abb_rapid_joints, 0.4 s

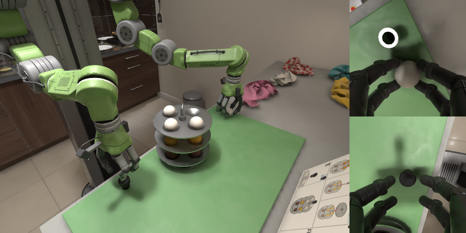R joints -6 -21 74 50 46 -128 -139, 481 -157 94, 0 0 -100, -98 -18 0, 35, tips 19 -25 147, 18 26 147, -18 25 147, -18 -25 147. L joints 26 8 42 46 39 -117 -106, 518 406 37, 0 0 -100, 49 87 0, 23, tips 18 19 146, 18 -19 146, -18 -18 145, -18 18 146. Torso joints 819. Base. Camera 852 -306 503, -59 60 -55, 73 68 -3
T_ROB_R: MoveAbsJ [-5.7,-21.3,74.1,49.6,45.9,-128.3,-138.9], vmax, fine, tool0;
T_ROB_R: g_MoveTo 34.7;
T_ROB_R: Set_thumb [18.5,-25.2,147.1];
T_ROB_R: Set_index [18.4,25.5,146.7];
T_ROB_R: Set_middle [-18.4,25.3,146.9];
T_ROB_R: Set_ring [-18.4,-25.2,146.9];
T_ROB_L: MoveAbsJ [25.5,8.0,41.5,45.8,39.2,-116.9,-105.7], vmax, fine, tool0;
T_ROB_L: g_MoveTo 22.6;
T_ROB_L: Set_thumb [18.4,19.4,145.9];
T_ROB_L: Set_index [18.4,-19.2,145.7];
T_ROB_L: Set_middle [-18.4,-17.8,145.5];
T_ROB_L: Set_ring [-18.4,18.2,145.8];
Set_torso [819.5];
Set_base [0.0,0.0,0.0];

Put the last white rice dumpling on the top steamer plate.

T_ROB_R: g_MoveTo 35.0;
T_ROB_R: Set_index [18.4,26.4,146.6];
T_ROB_R: Set_middle [-18.4,25.2,147.0];
T_ROB_R: Set_ring [-18.4,-25.7,146.8];
T_ROB_L: MoveAbsJ [25.5,6.2,47.4,46.4,43.1,-123.7,-101.7], vmax, fine, tool0;
T_ROB_L: g_MoveTo 6.9;
T_ROB_L: Set_thumb [18.4,16.6,145.0];
T_ROB_L: Set_index [18.4,-14.1,144.1];
T_ROB_L: Set_middle [-18.4,-14.9,144.6];
T_ROB_L: Set_ring [-18.4,12.6,143.9];
Set_base [0.1,0.1,0.0];
